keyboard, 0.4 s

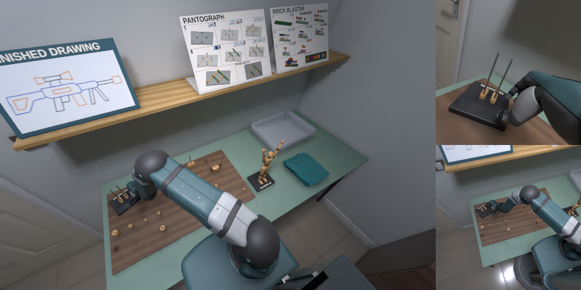R -484 862 423, -40 92 -5, -62 -22 75, 18, tips 15 24 124, 15 70 126, 6 44 74. Base. Head -28 47. Camera 947, 0 73 68, 100 0 0

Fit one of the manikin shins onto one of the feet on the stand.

> d21 r12 s35 i11 q12 l6 x1
